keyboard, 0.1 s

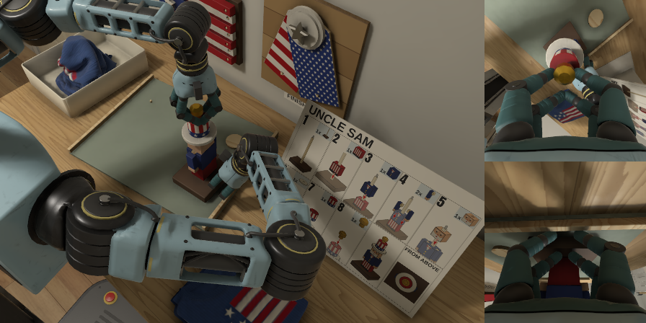R -52 898 619, -37 89 26, -56 1 -83, 23, tips 18 -20 130, 19 20 130, -19 13 128, -19 -13 128. L -97 676 639, 0 100 0, 97 0 25, 23, tips 19 18 130, 19 -21 131, -19 -5 126, -19 5 126. Base. Camera 935, 0 80 61, 100 1 0

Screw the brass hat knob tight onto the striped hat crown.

R> z4 L> a2 e4 x15
